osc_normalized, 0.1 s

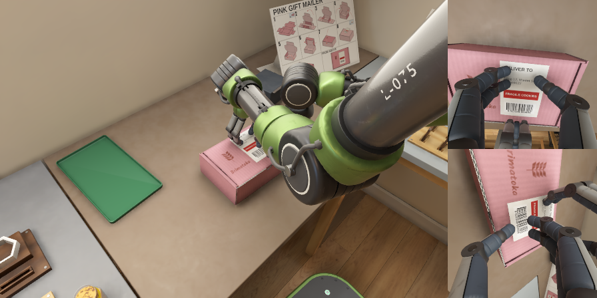R 447 19 112, 53 2 -85, 84 4 53, 19, tips 0 -20 146, 12 16 147, -12 16 147. L 535 21 95, 5 2 -100, 4 -100 -2, 35, tips 0 26 145, 12 -25 147, -12 -25 147. Base. Camera 69 459 692, 55 -43 -72, -61 -79 1

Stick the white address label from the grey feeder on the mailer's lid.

[-0.007, -0.002, -0.001, 0.000, 0.000, 0.000, 0.74, 0.000, 0.000, 0.000, 0.000, 0.000, 0.000, 0.000, 0.000, 0.000, 0.000, 0.000, 0.000, 0.000, 0.000, 0.000, 0.35, 0.000, 0.000, 0.000, 0.000, 0.000, 0.000, 0.000, 0.000, 0.000, 0.000, 0.000, 0.000]
